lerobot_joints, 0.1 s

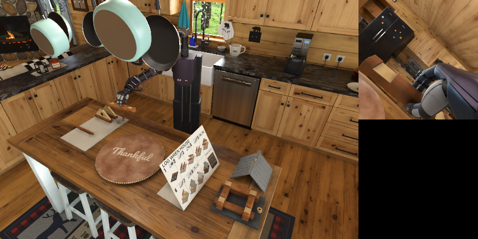R joints 37 54 -20 113 19 -67 44, 574 -311 1247, 57 -14 -81, 79 -16 59, 28, tips 12 17 104, 20 58 105, 5 58 105, -9 36 47, -18 35 43. Torso joints 826. Base. Camera 1764 361 2043, -80 -19 -58, -22 98 -1
{"j1.pos": 37.1, "j2.pos": 53.6, "j3.pos": -20.1, "j4.pos": 113.3, "j5.pos": 18.9, "j6.pos": -67.1, "j7.pos": 43.7, "grip.pos": 35, "thumb_x.pos": 11.6, "thumb_y.pos": 17.3, "thumb_z.pos": 104.1, "index_x.pos": 20.4, "index_y.pos": 58.0, "index_z.pos": 105.1, "middle_x.pos": 4.8, "middle_y.pos": 58.5, "middle_z.pos": 105.1, "ring_x.pos": -8.9, "ring_y.pos": 36.0, "ring_z.pos": 46.8, "little_x.pos": -18.3, "little_y.pos": 34.8, "little_z.pos": 43.2, "t1.pos": 826.3, "forward.pos": 0.0, "left.pos": 0.0, "turn_left.pos": 0.0}

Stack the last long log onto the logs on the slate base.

{"j1.pos": 37.1, "j2.pos": 53.6, "j3.pos": -20.0, "j4.pos": 113.3, "j5.pos": 18.9, "j6.pos": -67.1, "j7.pos": 43.7, "grip.pos": 17, "thumb_x.pos": 12.3, "thumb_y.pos": 29.1, "thumb_z.pos": 101.4, "index_x.pos": 19.9, "index_y.pos": 52.9, "index_z.pos": 104.0, "middle_x.pos": 5.3, "middle_y.pos": 54.0, "middle_z.pos": 103.1, "ring_x.pos": -9.1, "ring_y.pos": 36.3, "ring_z.pos": 46.4, "little_x.pos": -17.7, "little_y.pos": 34.0, "little_z.pos": 43.9, "t1.pos": 826.3, "forward.pos": 21.9, "left.pos": 57.7, "turn_left.pos": -0.2}
